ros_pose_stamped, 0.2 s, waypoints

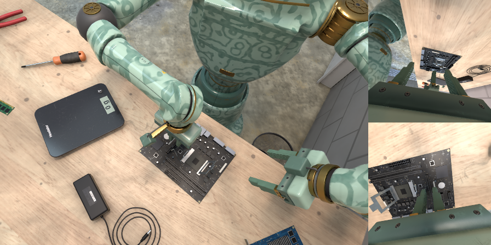R 525 -72 43, 1 1 -100, -31 -95 -1, 16. L 541 154 130, -19 -56 -81, 95 -32 0, 76. Camera 733 -18 642, -40 -8 -91, -35 93 8
right_pose: {position: {x: 0.5252, y: -0.0720, z: 0.0430}, orientation: {x: -0.988, y: 0.155, z: -0.005, w: 0.004}}
right_gripper: {position: 0.0158}
left_pose: {position: {x: 0.5412, y: 0.1544, z: 0.1300}, orientation: {x: 0.771, y: 0.556, z: -0.252, w: 0.182}}
left_gripper: {position: 0.0759}

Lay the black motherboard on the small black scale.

right_pose: {position: {x: 0.5233, y: -0.0726, z: 0.0390}, orientation: {x: -0.988, y: 0.154, z: -0.004, w: 0.003}}
left_pose: {position: {x: 0.5405, y: 0.1547, z: 0.1308}, orientation: {x: 0.771, y: 0.556, z: -0.251, w: 0.182}}
